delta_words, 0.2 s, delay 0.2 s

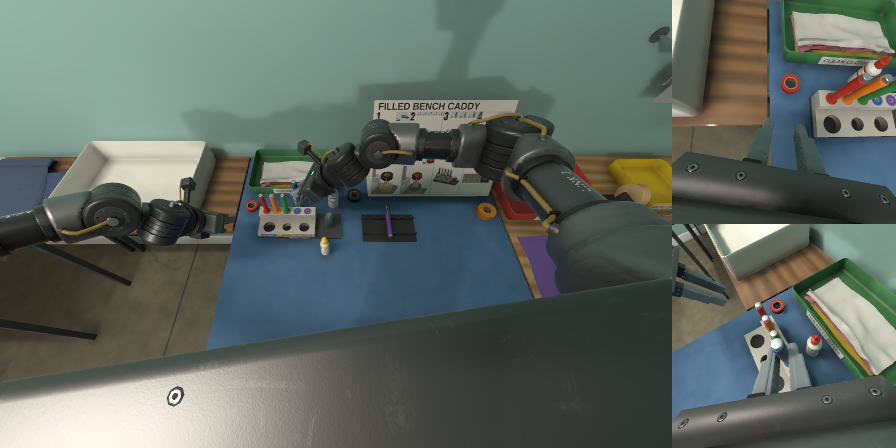R -109 546 434, -65 72 24, 33 -2 94, 13. L -317 596 374, 13 82 56, 98 -1 -22, 28. Camera 702, 0 86 51, 100 0 0

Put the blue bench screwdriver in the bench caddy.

R left 9 down 18 away 1 cw 1 tipleft 1 close 13 L right 0
